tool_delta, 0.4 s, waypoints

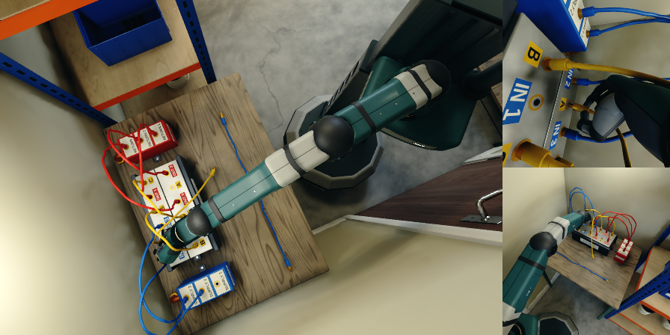R -280 905 -110, -64 74 20, -28 2 -96, 1, tips 16 35 107, 18 56 110, 7 45 63. Base. Camera 1032, -1 99 12, 100 1 0

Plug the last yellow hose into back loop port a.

R514496501500501498499t506528480i507473478m500500500
